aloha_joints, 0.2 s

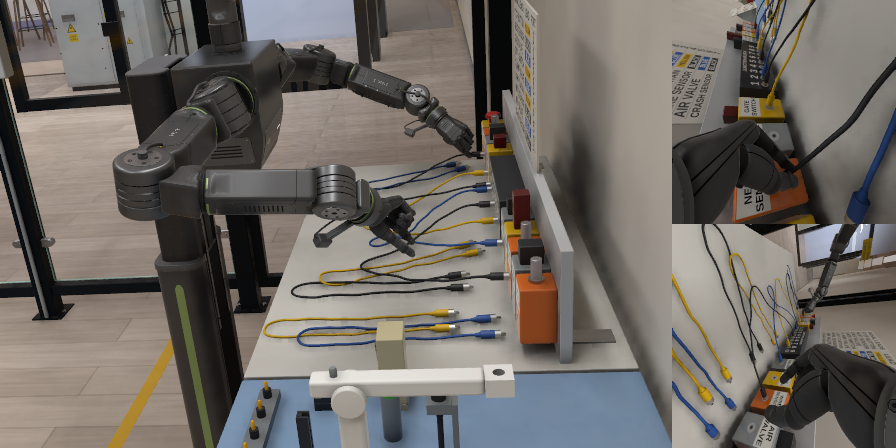R joints 110 105 -118 111 -52 49 64, 417 -402 172, 65 2 -76, 0 100 3, 20, tips 13 17 105, 13 62 106, 5 37 62, -8 34 55, -18 32 50. L joints 51 75 -73 87 -58 22 78, 553 411 64, 59 20 -78, -35 94 -2, 0, tips 10 -26 106, 14 -40 105, 6 -37 53, -8 -36 48, -18 -35 43. Torso joints 779. Base. Camera 476 -1630 721, -13 92 -38, 99 10 -10
[0.882, 1.315, -1.274, 1.526, -1.008, 0.392, 1.355, 0.00, 0.010, -0.026, 0.106, 0.014, -0.040, 0.105, 0.006, -0.037, 0.053, -0.008, -0.036, 0.048, -0.018, -0.035, 0.043, 1.915, 1.832, -2.056, 1.939, -0.902, 0.855, 1.121, 0.24, 0.013, 0.017, 0.105, 0.013, 0.062, 0.106, 0.005, 0.037, 0.062, -0.008, 0.034, 0.055, -0.018, 0.032, 0.050, 0.779, 0.000, 0.000, 0.000]

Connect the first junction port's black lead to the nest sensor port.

[0.807, 1.274, -1.141, 1.388, -0.788, 0.651, 0.968, 0.00, 0.014, -0.048, 0.099, 0.017, -0.027, 0.099, 0.006, -0.038, 0.053, -0.008, -0.036, 0.048, -0.018, -0.035, 0.043, 1.915, 1.830, -2.057, 1.937, -0.901, 0.854, 1.121, 0.24, 0.012, 0.016, 0.104, 0.013, 0.062, 0.106, 0.005, 0.037, 0.062, -0.008, 0.034, 0.055, -0.018, 0.032, 0.050, 0.779, 0.000, 0.000, 0.000]
